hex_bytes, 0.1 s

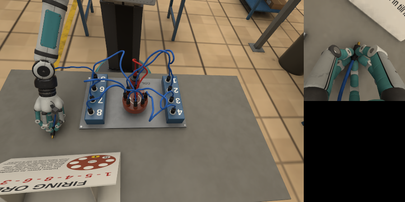R -345 714 292, 1 81 -59, -96 18 23, 17, tips 0 -16 146, 16 -5 147, 10 14 146, -10 13 147, -15 -5 147. Base. Camera 1537, 10 84 54, 99 -12 0

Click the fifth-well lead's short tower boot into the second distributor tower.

800800800800800800F248008008007E68058027ED7EB80280A7F3802812808802800800800
